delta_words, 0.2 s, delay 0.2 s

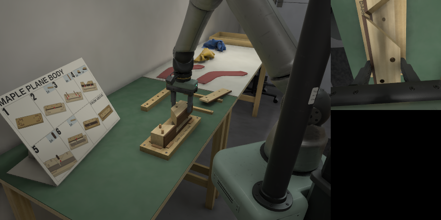R 68 472 904, 0 100 0, -88 0 48, 58. Camera 1365, 0 47 88, 100 -1 0

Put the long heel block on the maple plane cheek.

R down 9 close 10
